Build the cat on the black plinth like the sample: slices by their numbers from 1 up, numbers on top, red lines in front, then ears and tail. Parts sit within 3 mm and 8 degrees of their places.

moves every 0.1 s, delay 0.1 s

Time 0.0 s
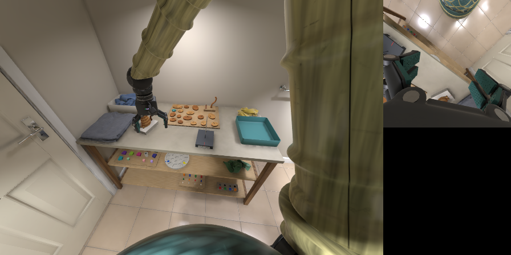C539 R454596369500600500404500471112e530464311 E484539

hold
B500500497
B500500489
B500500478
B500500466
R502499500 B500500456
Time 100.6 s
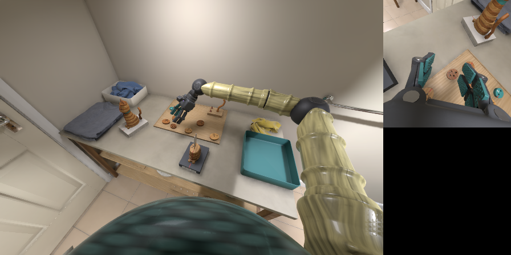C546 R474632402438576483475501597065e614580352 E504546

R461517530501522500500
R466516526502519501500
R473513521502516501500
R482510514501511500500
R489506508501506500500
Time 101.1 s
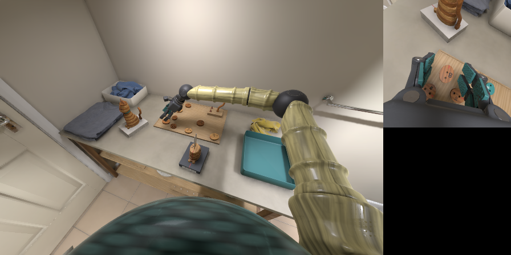C546 R455641417436576506511501599065e597576359 E504546

R494503503501503500500
R499501501
hold
hold
R500505500
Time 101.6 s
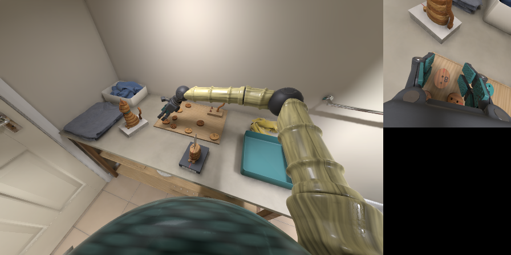C546 R452643419437577511516500599065e594575360 E504546

R500511500
R500518500
R501522500
R501520499
R500513500
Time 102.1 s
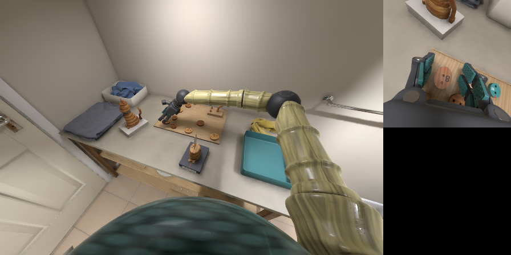C546 R452650419437577511516500599065e593579360 E504546

hold
R499502499
R499500499
hold
hold
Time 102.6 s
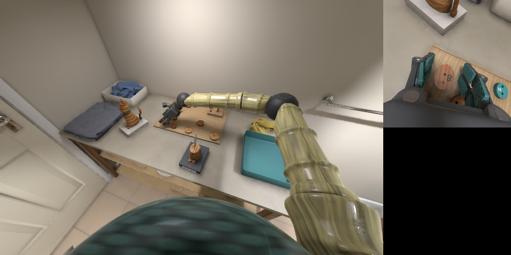C546 R452653419437577511516500599065e593581360 E504546

hold
R499500499500500500460
R499500499500500500460
R500500500500500500460
R500500500500500500490
R500497500500500500490
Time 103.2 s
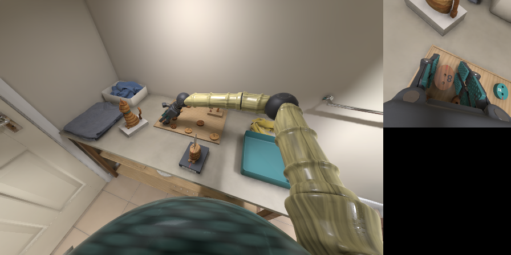C546 R452653419437577511516500599045e593581360 E504546

R500492500500500500490
R500482500
R500471499500499499500
R501460498499497497500
R503452496499494495500
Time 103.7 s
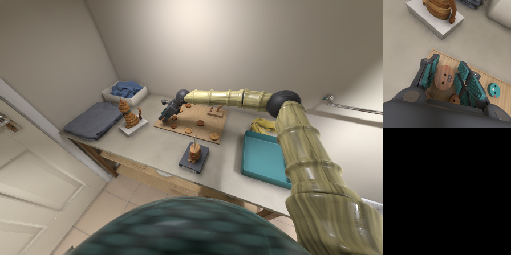C546 R452646419437577510516500599045e594577360 E504546

R505448493499492494500
R507447489499490492500
R511449484499488490500
R514451479500485489500
R518455474500482488500
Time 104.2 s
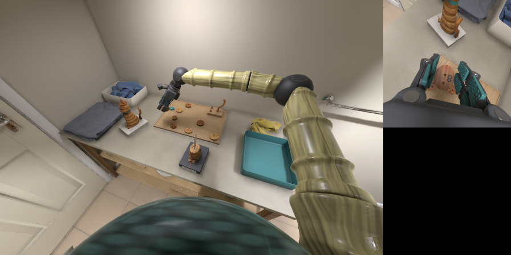C546 R456619414446584501500500600045e594560359 E504546

R521460469501480488500
R524466465501478489500
R527473461501477491500
R530480458501475495500
R531486455500475498500
